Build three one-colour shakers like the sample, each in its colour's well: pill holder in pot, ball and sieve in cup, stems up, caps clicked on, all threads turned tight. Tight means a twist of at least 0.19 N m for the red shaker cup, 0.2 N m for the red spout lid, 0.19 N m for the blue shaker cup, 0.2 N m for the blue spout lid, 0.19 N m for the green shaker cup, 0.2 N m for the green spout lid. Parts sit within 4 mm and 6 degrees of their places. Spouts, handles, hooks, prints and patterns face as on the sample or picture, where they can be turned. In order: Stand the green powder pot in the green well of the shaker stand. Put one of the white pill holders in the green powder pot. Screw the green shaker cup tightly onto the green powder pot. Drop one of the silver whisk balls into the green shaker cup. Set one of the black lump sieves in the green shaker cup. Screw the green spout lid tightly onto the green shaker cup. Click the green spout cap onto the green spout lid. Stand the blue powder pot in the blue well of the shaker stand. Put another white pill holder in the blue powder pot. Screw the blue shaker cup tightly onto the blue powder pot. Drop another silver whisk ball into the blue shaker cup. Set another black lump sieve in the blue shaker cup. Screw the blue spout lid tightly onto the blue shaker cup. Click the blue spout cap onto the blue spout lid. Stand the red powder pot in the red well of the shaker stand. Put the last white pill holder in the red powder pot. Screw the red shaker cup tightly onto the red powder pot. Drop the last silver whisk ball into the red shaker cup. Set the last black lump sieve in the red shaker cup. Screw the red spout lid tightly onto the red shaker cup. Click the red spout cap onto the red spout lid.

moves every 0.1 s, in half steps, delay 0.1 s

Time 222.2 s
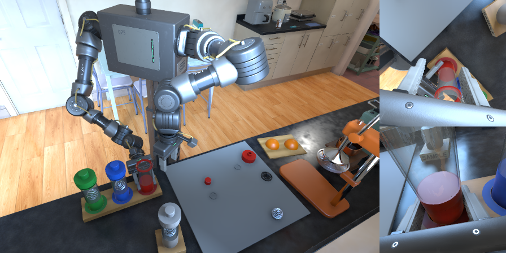C541 R466701378542534416410500456056e380656454 L496661375499600500453500411055e551564388

L608518482501470498500e595536542
L610520481500470500500
L611524479498470499500
L611526479498470499500
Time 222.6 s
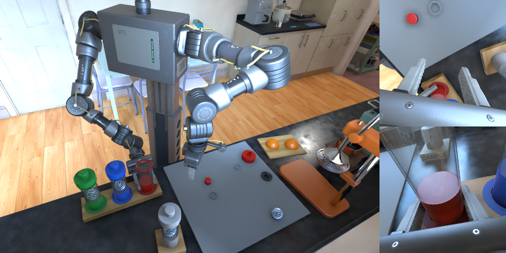C541 R466701378542534416410500456056e380656454 L519665370499600500474500404055e570571397

L606526481500472500500
L608526482501472498500
L608526482501470498500
L606528481498470499500
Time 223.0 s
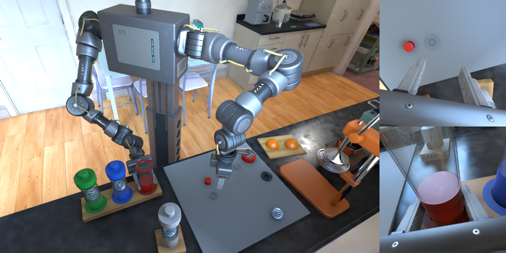C541 R467701378542534416410500456056e380656454 L543671366500600501495501400055e582576407

L609530480498470499500
L609532480498470499500
L606534481500472500500e516532518
L602536480500472500500
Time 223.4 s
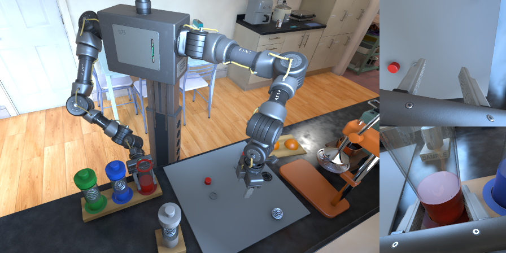C541 R467701378542534416410500456056e380656454 L566678362499600500517500402055e587582412

L603538482499470497500
L600540481499470497500
L592542483498470499500
L577540486498470499500
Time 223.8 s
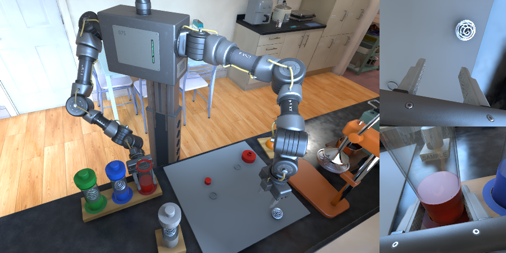C541 R466701378542534416410500456056e380656454 L588686358500600500538501408055e586587411

L558538490499472497500
L535532492501472498500
L516524494500472500500
L505514498498482499500
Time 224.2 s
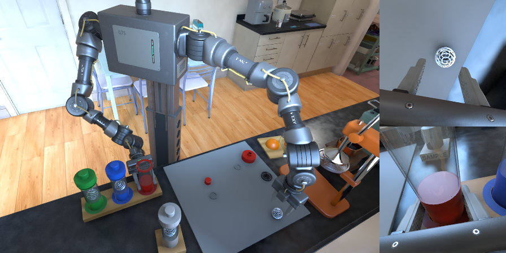C541 R467701378542534416410500456056e380656454 L599694356500600501557501418055e582593407

hold
hold
L500498500500500500500
hold
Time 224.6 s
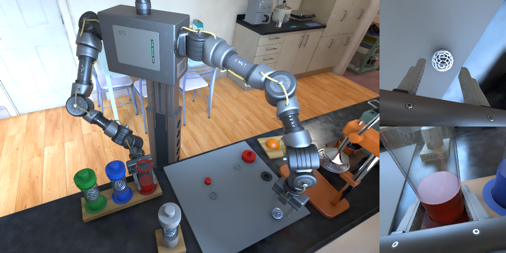C541 R467701378541534416410500456056e380656454 L599695356500600500561500421055e582594407

hold
hold
hold
L497512501
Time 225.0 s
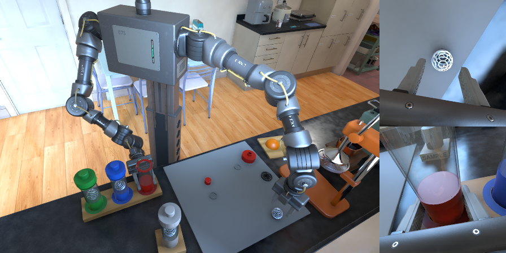C541 R467701378542534416410500456056e380656454 L600695355500600500561500421055e582594407

L496526500
L496536498
L498538499
L500530500
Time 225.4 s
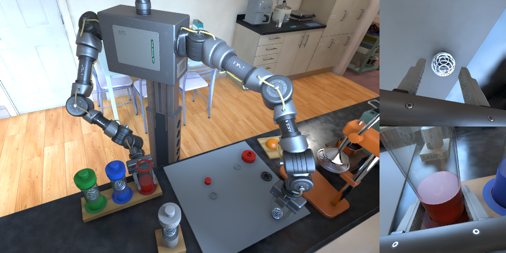C541 R467701378542534416410500456056e380656454 L599702355500600500561500421055e579598405

L499520502
L499510502
hold
hold
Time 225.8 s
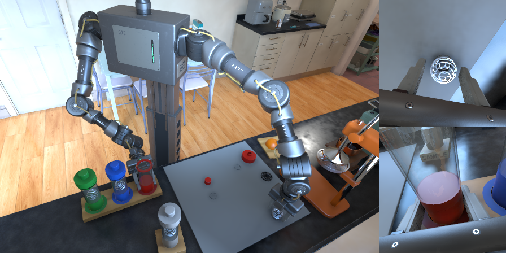C541 R467701378542534416410500456056e380656454 L599705355500600500561500421055e578600405

L500500500500500500482
hold
hold
hold
L500496500
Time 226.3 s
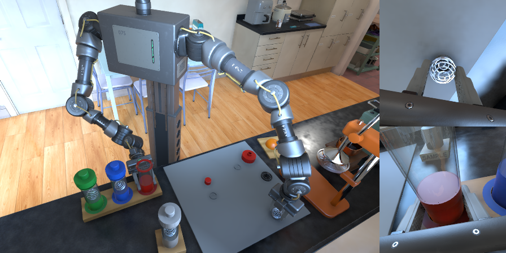C541 R467701378542534416410500456056e380656454 L599705355500600500561500421040e578600405

R500496500 L498484499
R500490500 L495468502500500500496
R500480500 L478448505
R501476503 L458434509
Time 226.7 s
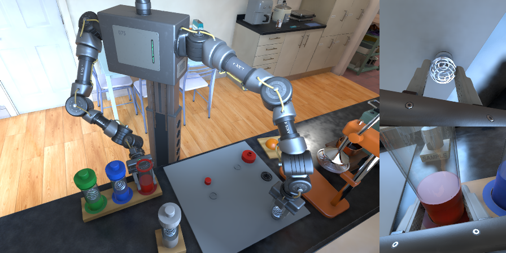C541 R467700378541535416410500456056e379656453 L597699356500600500561500421040e581595407

R506480507503500495500 L435428511
R513486510506500487500 L418432515502498501500
R524490516512500479500 L408438517502498501500
R535492521517500473500 L403442519
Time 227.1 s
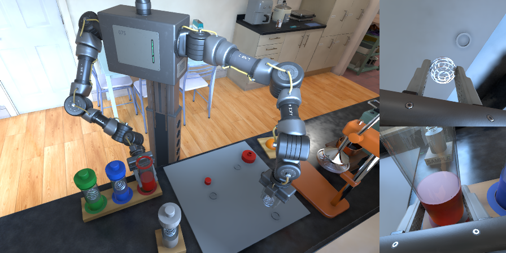C541 R470696380544535417411510456056e379656454 L581685359500600500562500422040e587587413

R541492526519498469500 L399446517e502474501
R542488528520498467500 L397450518
R538482527520500467500 L398454519502498501500
R538482527521500465500 L394454519
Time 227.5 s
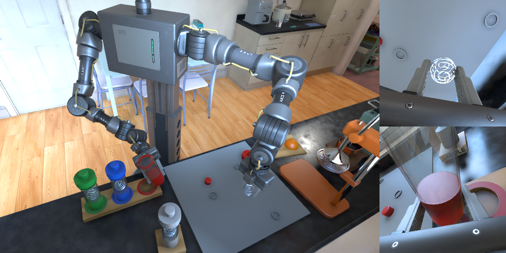C541 R478694385553535423416536459056e381658457 L560674362500600500563500422040e587582412

R537476524520500467500 L392456518
R535476523519500469500 L394458519e466468464
R529476518516500475500 L394460519e454456456
R520482514511500481500 L394460519500498500500e450452457
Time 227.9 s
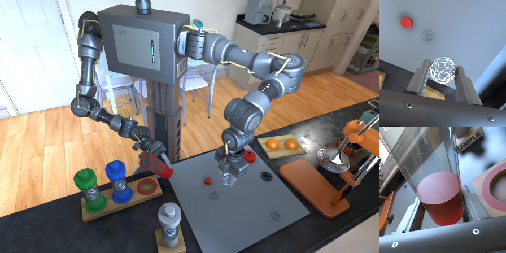C541 R486690390561533427427559466056e383661460 L538665366500600500563500422040e580576405

R510488507507500490500 L392462518e442458453
L394464519e437458455
L392466518e425454454
L394470519502498501500
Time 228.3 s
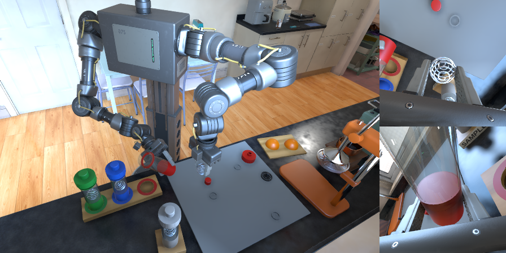C541 R487689391562532428430564468056e383661460 L515657370500600499563499423040e566567395

R500498500498500499500 L392468518
L391470520
L390474519e401456467
L391476520e396454473
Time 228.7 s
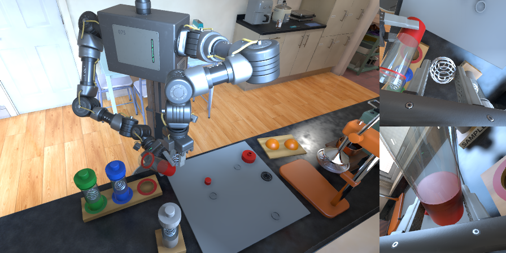C541 R487688390562532428430564467056e383661461 L492651375500600500564500423040e547560387

R497498501 L394480519500498500500e400470477
L398488519e407488481
L414496515e418496486
L435504511e436502490
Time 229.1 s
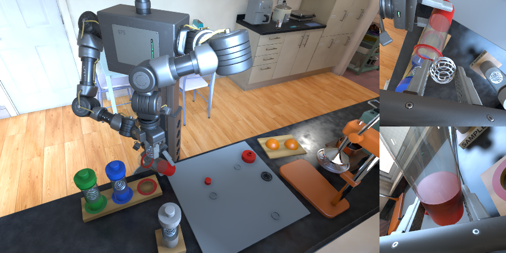C541 R487688391562531428430564467056e383661460 L470648379500600500565500424040e527555383

L459512507
L478516505
L492512503
hold
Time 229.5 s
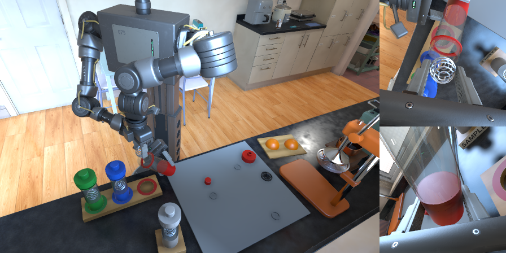C541 R487688391562531428430564467056e383661460 L464651380500600500565500424040e520557382

L500500500
hold
L500502500
L502516501
L502530501500498500500
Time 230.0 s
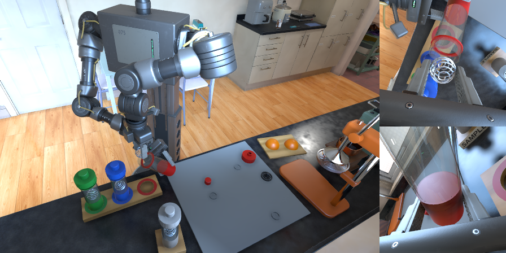C541 R487688391562531428430564467056e383661460 L464652380500600500565500424040e520558381

L502530501
L502524501500500500510
L500512500500500500507
hold
